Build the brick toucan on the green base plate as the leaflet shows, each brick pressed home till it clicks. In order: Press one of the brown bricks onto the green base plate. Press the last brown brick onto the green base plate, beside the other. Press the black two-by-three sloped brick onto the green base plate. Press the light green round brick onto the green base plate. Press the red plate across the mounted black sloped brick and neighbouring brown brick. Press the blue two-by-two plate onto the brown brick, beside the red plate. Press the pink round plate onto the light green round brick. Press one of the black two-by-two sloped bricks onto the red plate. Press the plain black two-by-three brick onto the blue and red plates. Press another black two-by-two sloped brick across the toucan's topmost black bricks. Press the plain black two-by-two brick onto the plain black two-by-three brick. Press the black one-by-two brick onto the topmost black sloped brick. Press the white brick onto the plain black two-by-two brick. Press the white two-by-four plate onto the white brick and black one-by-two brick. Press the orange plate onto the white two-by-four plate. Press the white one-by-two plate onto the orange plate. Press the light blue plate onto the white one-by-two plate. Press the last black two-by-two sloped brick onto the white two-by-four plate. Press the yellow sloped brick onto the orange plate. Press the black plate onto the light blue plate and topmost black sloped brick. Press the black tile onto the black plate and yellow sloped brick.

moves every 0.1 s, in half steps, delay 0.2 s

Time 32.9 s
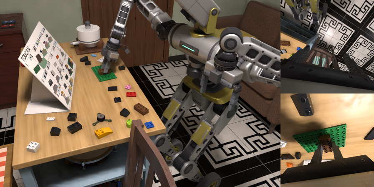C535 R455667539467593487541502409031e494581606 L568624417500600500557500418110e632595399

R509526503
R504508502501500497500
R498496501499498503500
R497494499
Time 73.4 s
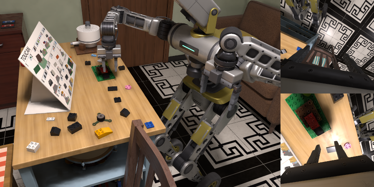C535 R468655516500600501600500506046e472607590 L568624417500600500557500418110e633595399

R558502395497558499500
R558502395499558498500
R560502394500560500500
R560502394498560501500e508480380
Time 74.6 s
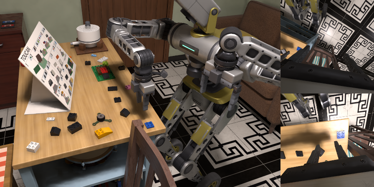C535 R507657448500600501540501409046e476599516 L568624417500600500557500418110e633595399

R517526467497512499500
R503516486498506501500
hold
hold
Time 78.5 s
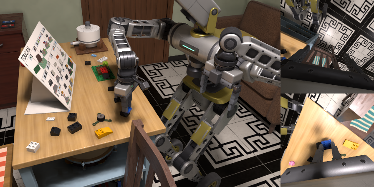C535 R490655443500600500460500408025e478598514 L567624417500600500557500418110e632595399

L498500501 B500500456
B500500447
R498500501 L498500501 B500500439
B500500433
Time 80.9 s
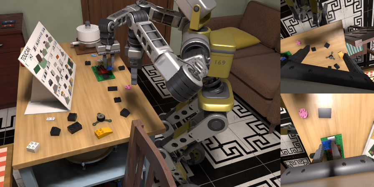C535 R464655528500600500407500464025e506598587 L500624455500600500482500402110e534595397

R459512565
R457520566
R463522557501498502500
R476522540
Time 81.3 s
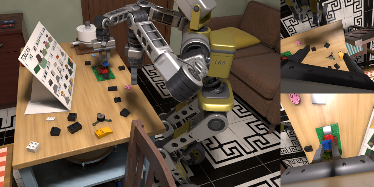C535 R457656540501600500407500464025e507599591 L500624455500600500482500402110e533595397

R486520523
R492512510
hold
hold
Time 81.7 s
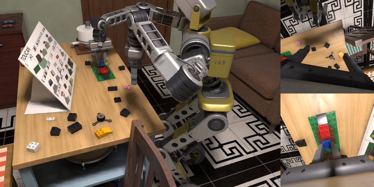C535 R452660548500600500407500463025e507602594 L500624455500600500482500402110e533595397

hold
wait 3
R502506503482500505500
R506510506465502508500
R504510507473502506500
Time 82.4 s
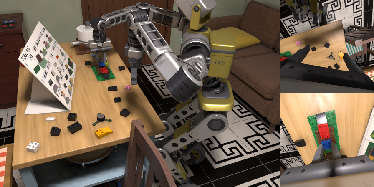C535 R452660547499600499407499463025e508603597 L500624455500600500482500402110e533595397

R500506500489500502500
R497504495
R496502498
R498500497
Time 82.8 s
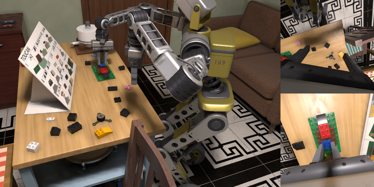C535 R452662548496598483407490465025e510606604 L500624455500600500482500402110e533595397

R501500494502500499500
R501502497508500497500
R500502500515500497500
R499502498521500496500
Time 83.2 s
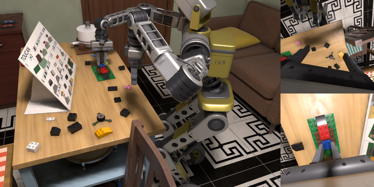C535 R452663547496599484407491464025e509606602 L500624455500600500482500402110e533595397

R499506498524500494500
R502518499517500494500
R503526501
R504524502
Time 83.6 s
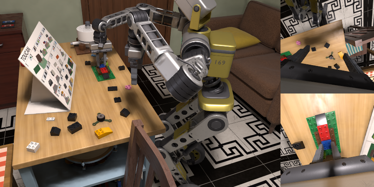C535 R452664547500600499407500463025e506604594 L500624455500600500482500402110e533595397

R504518502
R502508503
R501498502
R501496502
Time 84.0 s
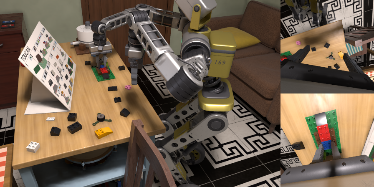C535 R452665547500600500407500464025e506605594 L500624455500600500482500402110e533595397

R500496500500500500500
hold
hold
R500498500498500501511
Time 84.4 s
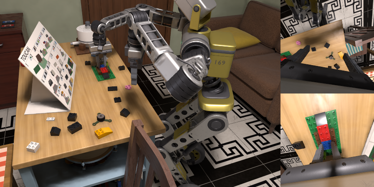C535 R452664547501600500407501464025e506605594 L500624455500600500482500402110e533595397

hold
hold
hold
R500498500
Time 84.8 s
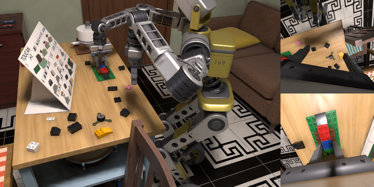C535 R452664547500600500407500464036e506604594 L500624455500600500482500402110e533595397

R506478494
R517460482500500500516
R541462457
R566476429500498500500
R579488413500496500500
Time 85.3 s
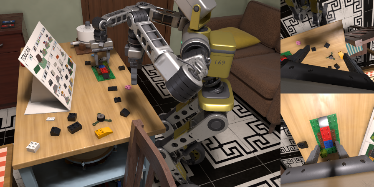C535 R455658544500600500407500464052e507602594 L500624455500600500482500402110e533595397

R584498410502496499500
R584506410499496498500
R584512410499496498500
R578518418499496498500
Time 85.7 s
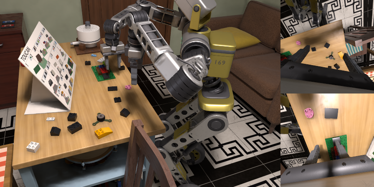C535 R472656526500600501408500461052e506598590 L500624455500600500482500402110e533595397

R567524428500496500500
R547530451
R526530474
R510518489
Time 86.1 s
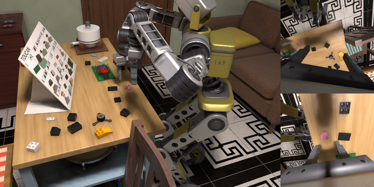C535 R489662508500600501409500459052e505599578 L500624455500600500482500402110e533595397

hold
hold
hold
R498518501500504500500
R500536500500506500500
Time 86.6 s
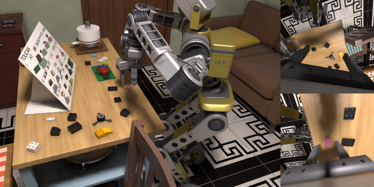C535 R490664507500600500409500459052e504600577 L500624455500600500482500402110e533595397

R502540499499504498500
R500530500
R500518500
hold
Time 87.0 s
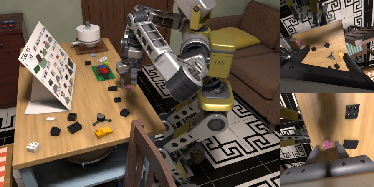C535 R490670507501600500408501461052e504603576 L500624455500600500482500402110e533595397

hold
R500498500500502500467
hold
hold
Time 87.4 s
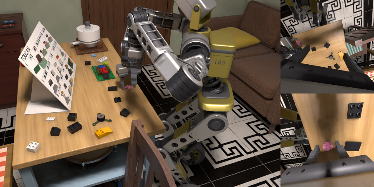C535 R490672507501600500408501461052e504604576 L500624455500600500482500402110e533595397

hold
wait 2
R498478504
R492456513
R472450542
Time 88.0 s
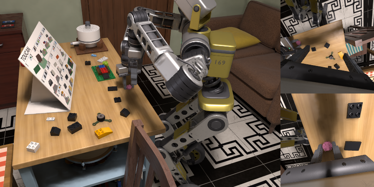C535 R490672507501600500407501462031e504604576 L500624455500600500482500402110e533595397

R453460571
R442472590
R437482598501502502500
R437488601
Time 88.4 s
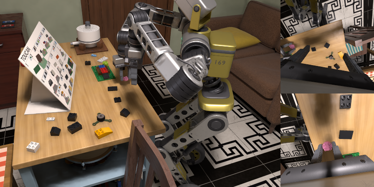C535 R484663515501600500407500462031e505600584 L500624455500600500482500402110e533595397

R435490602
R435494602500502500500
R436498599
R442506590
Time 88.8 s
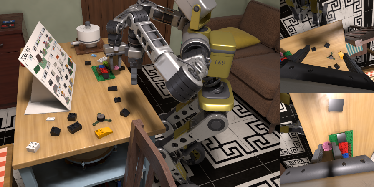C535 R470659537500600500407500463031e509599598 L500624455500600500482500402110e533595397

R450514578
R465520553
R479522530
R492516513
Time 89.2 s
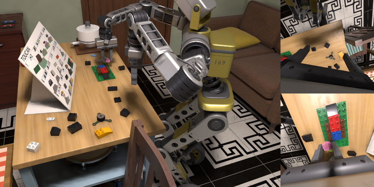C535 R458660557500600499407500464031e511602605 L500624455500600500482500402110e533595397

R498506504500502500500
hold
hold
hold
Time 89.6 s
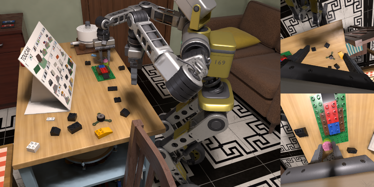C535 R455664561500600499407500464031e511604606 L500624455500600500482500402110e533595397

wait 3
R501504497
R501506497502502499500
R502506499
R500504500
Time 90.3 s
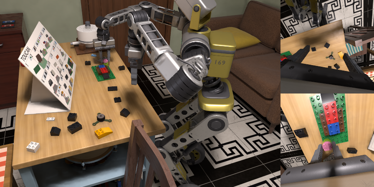C535 R455664560500600499406500465031e511604606 L500624455500600500482500402110e533595397

R501502502
R502502503
R499502503
R497500502
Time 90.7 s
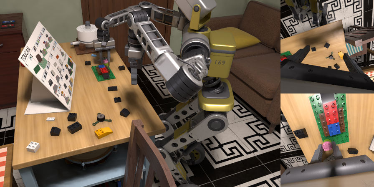C535 R455665561501600500406501465031e511604606 L500624455500600500482500402110e533595397

R496500500
R498502497
hold
R503502498
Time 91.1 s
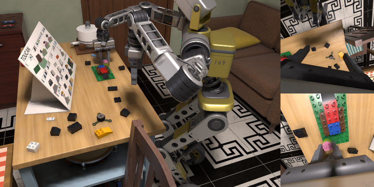C535 R455665561501600500406501466031e511605606 L500624455500600500482500402110e533595397

R503508501
R501514502
R504522502
R505528504501500497500
